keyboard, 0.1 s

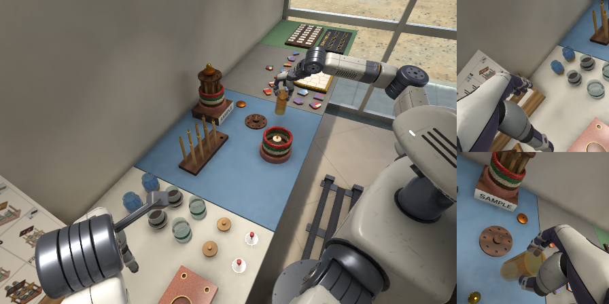R 222 615 895, -1 100 0, -63 -1 78, 43, tips 15 16 124, 23 73 125, 6 73 125, -10 41 57, -22 41 51. L -230 462 181, 0 100 0, 68 0 -73, 96, tips 15 12 123, 21 -106 124, 4 -106 125, -13 -107 122, -28 -104 102. Base. Camera 792, -2 74 67, 100 3 0

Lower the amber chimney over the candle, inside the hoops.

R> a4 r9 s21 x15
